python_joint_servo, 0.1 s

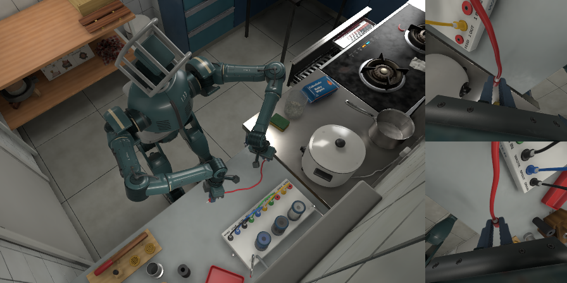R joints 103 16 -107 94 -87 89 6, 463 -76 162, 9 -26 -96, 93 -33 17, 14. L joints 104 44 -113 108 -99 85 -6, 466 243 139, 14 27 -95, -92 -32 -22, 14. Torso joints 391. Base. Camera 839 -303 1424, -41 28 -87, 63 78 -5
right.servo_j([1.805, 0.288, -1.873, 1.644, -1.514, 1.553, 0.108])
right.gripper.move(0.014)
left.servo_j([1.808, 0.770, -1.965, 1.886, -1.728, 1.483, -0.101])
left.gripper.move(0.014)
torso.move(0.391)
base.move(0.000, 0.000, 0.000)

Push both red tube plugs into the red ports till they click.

right.servo_j([1.814, 0.304, -1.827, 1.655, -1.537, 1.483, 0.201])
right.gripper.move(0.001)
left.servo_j([1.822, 0.848, -1.917, 1.916, -1.723, 1.421, -0.039])
left.gripper.move(0.000)
